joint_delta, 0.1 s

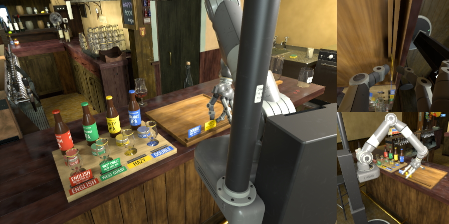R joints -4 40 -33 107 16 77 93, 499 -97 77, -19 35 -92, -95 -29 9, 16, tips 0 -21 176, 30 123 159, 0 18 178, -30 124 157. Torso joints 986. Base. Camera -376 403 622, 85 -25 -46, -29 -95 -4

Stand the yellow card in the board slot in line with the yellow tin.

R502509503503512487498501t500500500i500503498m500500500r500500501 B500500500
